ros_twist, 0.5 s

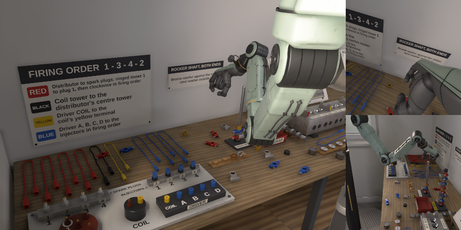R 516 -430 1060, 17 30 -94, 87 -50 0, 21, tips 23 28 129, 23 85 130, 8 52 89, -13 48 79. Base. Camera -68 649 1501, 55 -72 -41, -79 -61 2

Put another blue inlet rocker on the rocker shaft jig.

twist: {linear: {x: 0.146, y: 0.150, z: -0.113}, angular: {x: 0.01, y: 0.00, z: 0.30}}
gripper: {position: 0.021}
thumb: {thumb_x: 0.000, thumb_y: 0.000, thumb_z: 0.000}
index: {index_x: 0.000, index_y: 0.000, index_z: 0.000}
middle: {middle_x: 0.000, middle_y: 0.000, middle_z: 0.000}
ring: {ring_x: 0.000, ring_y: 0.000, ring_z: 0.000}
cmd_vel: {linear: {x: 0.000, y: 0.000}, angular: {z: 0.000}}
